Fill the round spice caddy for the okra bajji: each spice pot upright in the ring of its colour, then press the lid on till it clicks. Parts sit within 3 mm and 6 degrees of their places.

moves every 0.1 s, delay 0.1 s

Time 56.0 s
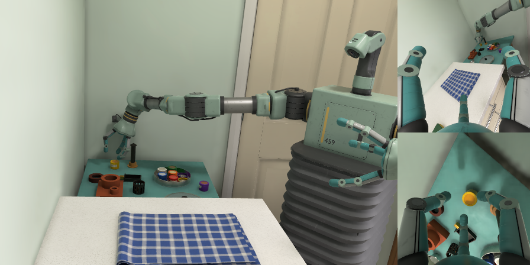C517 R426643630466593490590536525056t500464646i531518646m469518646e507578601 L592565463420509560560503580142t500582647i571459647m429459647e694599446

hold
R498505499t500502500i498499500m502498500
R495513499t500503499i497498499m503498499
R494519499t500502500i498499500m502499500
R495519499t500503500i497498500m503498500
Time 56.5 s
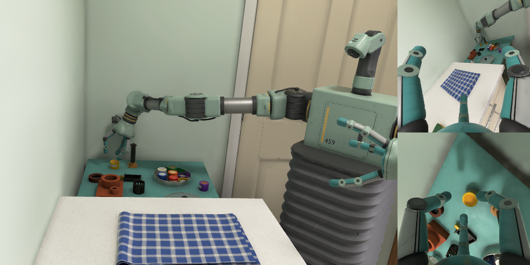C517 R425645630466593490590536525053t500466646i530517646m470517646e507579603 L592565463420508560560503580142t500582647i571459647m429459647e694599446

R497514499i499499501m501499501
R499509499t500504500i497498500m503498500
Rt500504500i496498500m504498500
Rt500504500i496498500m504498500
Rt500504500i496498500m504498500
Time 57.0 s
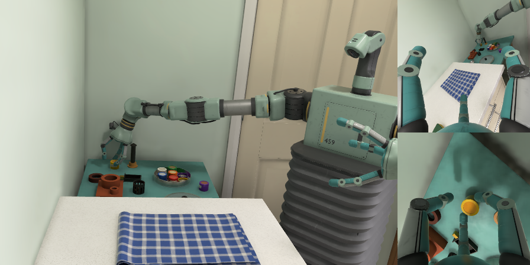C517 R423651629466593490590536525045t500470646i527515646m473515646e508584610 L592565463420509560560503580142t500582647i571459647m429459647e694599446

Rt500501500i498499500m502499500
Rt500502499i495498498m505498498
hold
Rt500503499i494497498m506497498
hold
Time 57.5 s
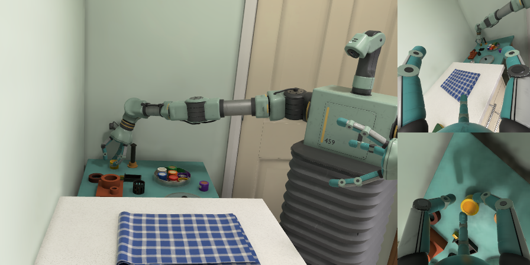C517 R423651629466593490590536525039t500474645i525513646m475513646e508584610 L592565463420509560560503580142t500582647i571459647m429459647e694599446

Rt500502500
hold
R502492500
R503481500
R505465499
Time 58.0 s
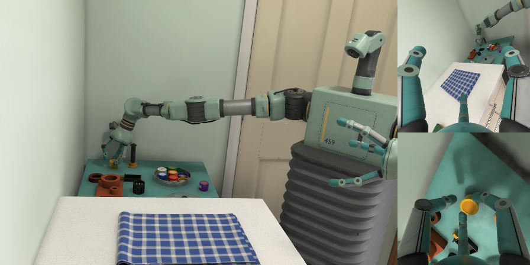C517 R423651630466593490590536525036t500477645i525512646m475512646e508584610 L592565463420509560560503580142t500582647i571459647m429459647e694599446

R508447497
R515437495500498500500
R526434492500497500500
R540441488500495500500
R553453483500493500500
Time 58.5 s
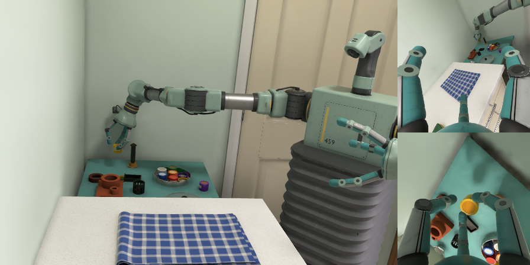C517 R428630628465593490589536527036t500477645i525512646m475512646e506571597 L592565463420508560560503580142t500582647i571459647m429459647e694599446

R563470479500491500500
R569486477500490500500
R572500476500490499500
R573510476500490499500
R572515476500490499500
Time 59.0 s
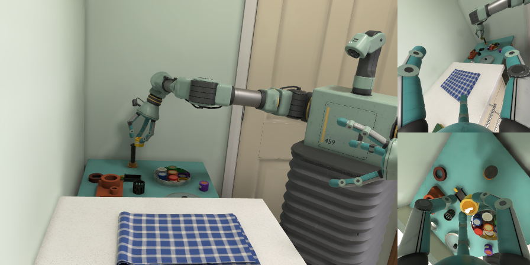C517 R453621620466593485585537537036t500477645i525512646m475512646e511559573 L592565463420508560560503580142t500582647i571459647m429459647e694599446

R572518477500490499500
R571519477501489499500e515510463
R571519477500489499500e514513467
R569521478500490499500
R564525480500491499500
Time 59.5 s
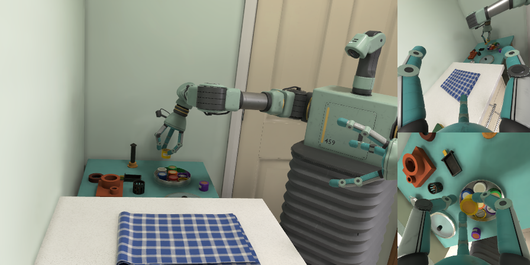C517 R481628611468593481579537549036t500477645i525512646m475512646e517560558 L592565463420508560560503580142t500582647i571459647m429459647e694599446

R552529484500493499500
R535530490500495499500
R519525495
R508516498
hold
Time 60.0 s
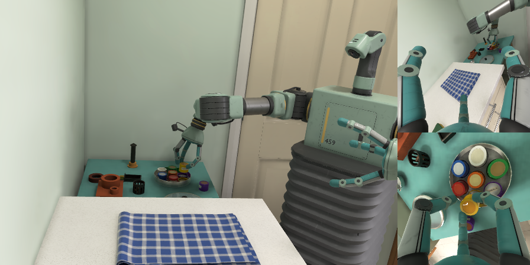C517 R498639606470593479575536555036t500477645i525512646m475512646e520567552 L592565463420508560560503580142t500582647i571459647m429459647e694599446

hold
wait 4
R500499502
R499499502
hold
R500499501
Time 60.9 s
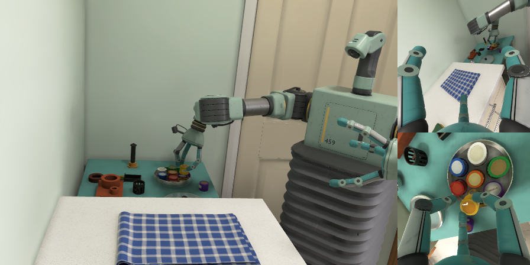C517 R498641606471593479575536555036t500477645i525512646m475512646e520568552 L592565463420508560560503580142t500582647i571459647m429459647e694599446

hold
hold
R502507501
R502514502
R502519502e501519500
R502518502
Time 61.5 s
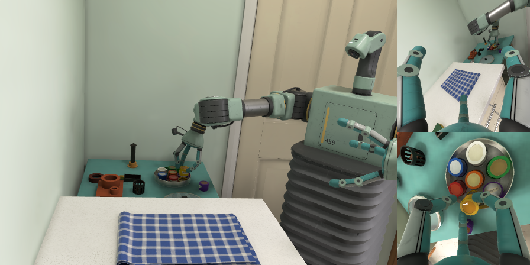C517 R498644607471593479575536555036t500477645i525512646m475512646e520570552 L592565463420508560560503580142t500582647i571459647m429459647e694599446

R501516501
R501514501
R501510501
hold
hold
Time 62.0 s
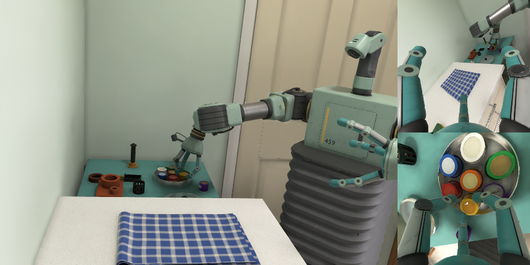C517 R498650607471593479575536555036t500477645i525512646m475512646e519575553 L592565463420508560560503580142t500582647i571459647m429459647e694599446

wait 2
Rt500499500i495499499m505500499
R500498501t500494501i500502500m500502500
Rt500489501i505505500m495505500
Rt500489501i506506500m494506500
R501498500i506505500m494506500
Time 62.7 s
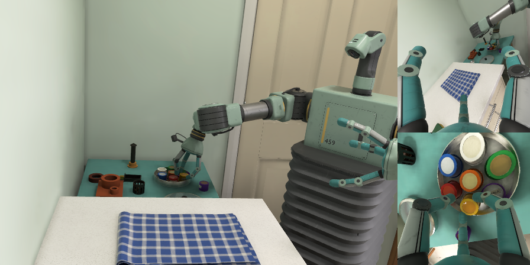C517 R498650607471593479575536555042t500471646i526513646m474513646e519576553 L592565463420508560560503580142t500582647i571459647m429459647e694599446

Rm494505501
Ri501501500m494505501
Rm498502501
Rm501499500
R501498501
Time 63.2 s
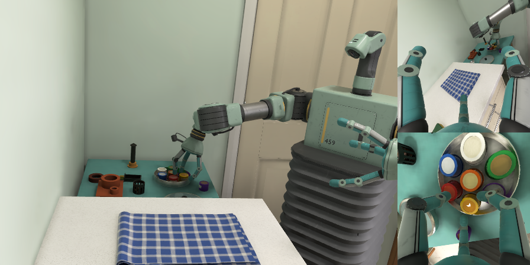C517 R498650607471593479575536555057t500464647i531518646m467519647e520576553 L592565463420508560560503580142t500582647i571459647m429459647e694599446

R501491501
R501481501
R503472500499496500500
R507469499498491501500
R512473498497485502500
R515482498495481502500
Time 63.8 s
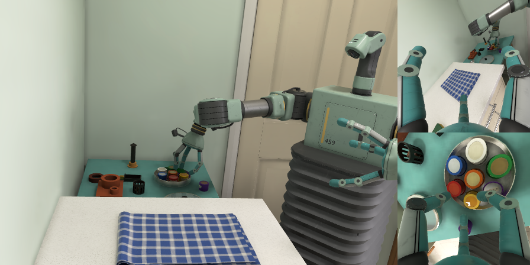C517 R499643607472593477573536558056t500464647i531518646m469518647e519570553 L592565463420508560560503580142t500582647i571459647m429459647e694599446

R517491497495478502500
R517496497494477502500e491502516
R518498497494476503500
R518498497494476503500
R518498497495477503500
